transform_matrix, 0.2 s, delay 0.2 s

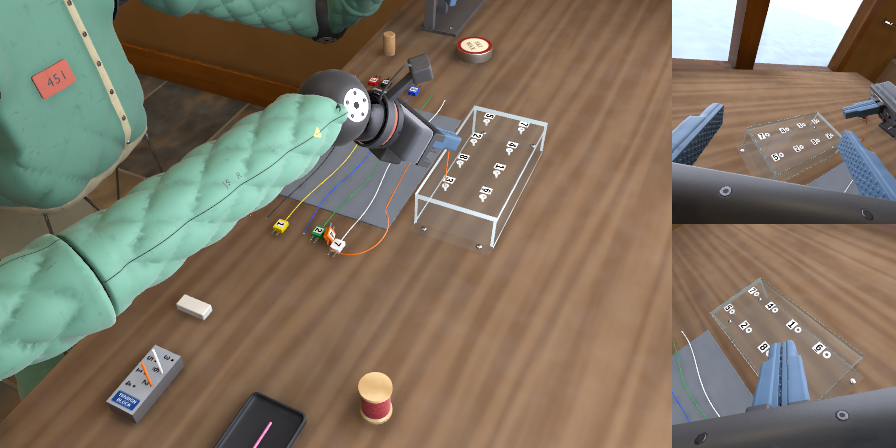R 779 22 141, 49 66 -56, 80 -60 0, 0. L 745 304 219, 69 -69 -22, -68 -72 12, 110. Camera 972 -716 709, -33 65 -69, 91 40 -5
right matrix: 0.335 0.802 0.495 0.779 0.450 -0.597 0.664 0.022 0.828 0.000 -0.561 0.141; gripper: 0.000
left matrix: 0.242 -0.685 0.687 0.745 -0.068 -0.719 -0.692 0.304 0.968 0.121 -0.221 0.219; gripper: 0.110

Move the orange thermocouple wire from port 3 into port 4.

right matrix: 0.331 0.803 0.497 0.801 0.435 -0.597 0.674 0.061 0.838 -0.007 -0.546 0.160
left matrix: 0.241 -0.685 0.688 0.745 -0.069 -0.719 -0.692 0.304 0.968 0.119 -0.221 0.219
